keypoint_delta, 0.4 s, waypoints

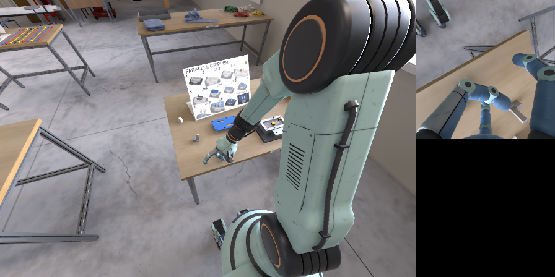R 35 602 302, -43 88 -22, -78 -23 58, 77, tips 0 28 102, 48 28 147, -49 28 147. Base. Camera 658, 0 81 58, 100 0 0

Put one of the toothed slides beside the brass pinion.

R568512518494525601476471539t500500499i500500500m500500500
